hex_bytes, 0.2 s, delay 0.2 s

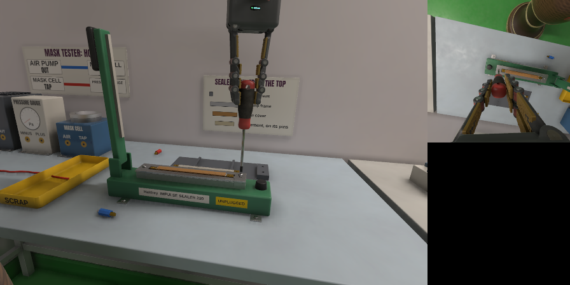R 69 38 481, 0 100 1, -100 0 -6, 31. Base. Camera 296, 1 29 96, 100 -3 0

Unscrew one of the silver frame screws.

7E88208037FB7EDDBEFFF800800800
